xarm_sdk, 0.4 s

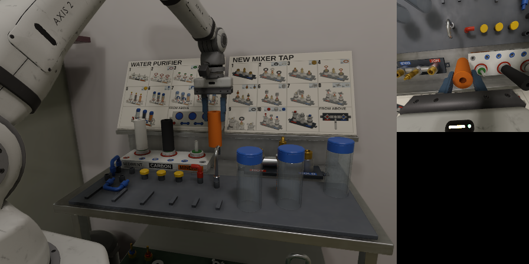R 672 -114 181, 0 0 -100, -8 100 0, 41. Camera -92 -338 343, 91 33 -25, 33 -94 -4
arm.set_servo_cartesian([672.2, -113.5, 181.0, -179.9, 0.1, -175.3])
arm.set_gripper_position(318)

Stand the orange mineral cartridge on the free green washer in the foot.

arm.set_servo_cartesian([718.1, -39.0, 199.1, -180.1, 0.3, -175.3])
arm.set_gripper_position(257)
